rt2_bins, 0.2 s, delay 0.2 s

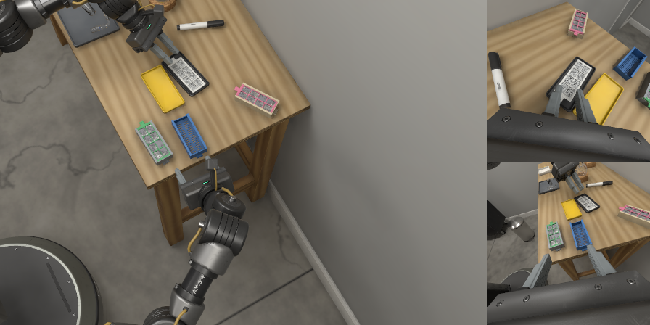R 658 -78 959, 7 81 -59, 100 -8 2, 68. L 768 260 899, 40 -58 -71, -82 -57 0, 25. Camera 427 -527 2282, 24 28 -93, 86 -50 7

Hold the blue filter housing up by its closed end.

0 137 140 119 125 129 131 96 130 132 130 128 126 111 196
